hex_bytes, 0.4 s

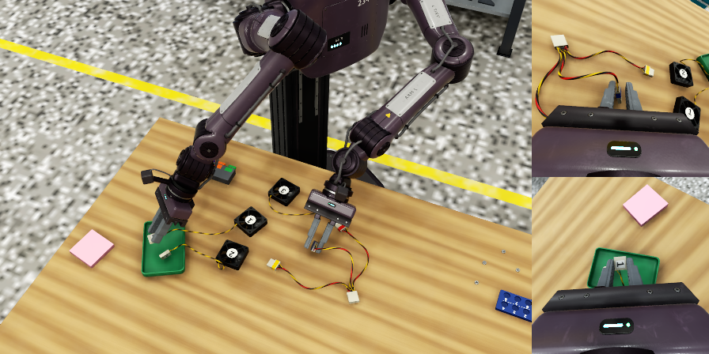R -319 1247 854, -53 78 -33, -36 15 92, 22. L 48 1280 830, -42 64 -64, -91 -23 36, 18. Camera 1308, -4 78 63, 100 5 0

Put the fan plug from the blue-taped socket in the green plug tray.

83283D83C78B83C861FFF8008018008017FE809BA1
